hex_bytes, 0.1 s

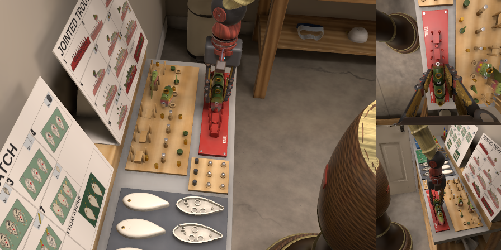R 103 784 798, -1 100 0, -99 -1 11, 36. Base. Camera 852, 2 76 65, 100 -2 0

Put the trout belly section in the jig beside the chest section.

800800800800800800ACF800800800
